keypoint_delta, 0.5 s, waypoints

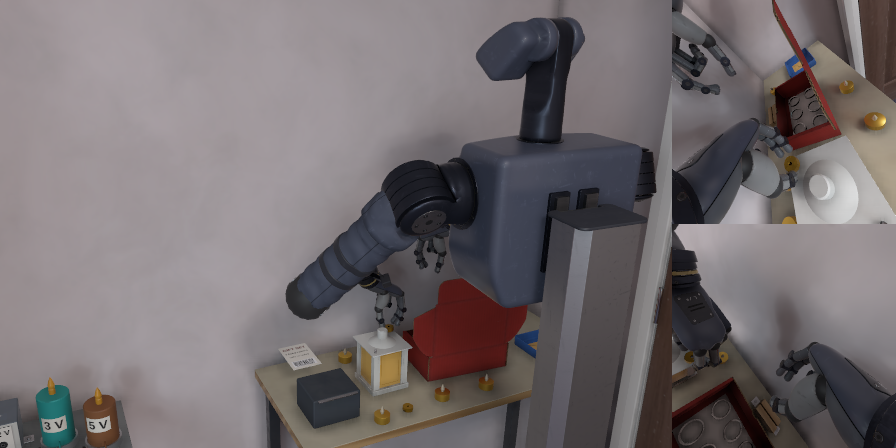R 259 681 1632, 0 100 0, -72 0 70, 29, tips 15 25 125, 24 69 126, 6 69 125, -10 40 66, -21 39 60. L 142 795 1525, 0 100 -1, -82 0 -57, 27, tips 15 -26 125, 24 -68 126, 6 -68 126, -10 -41 59, -22 -40 54. Camera 1721, 0 33 95, 100 0 0

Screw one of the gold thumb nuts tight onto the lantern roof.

R500500500497500503503499497t500500500i500500500m500500500r500500500l500500500 L501510498542500477459500527t500500500i500501500m500500500r500501507l501501505
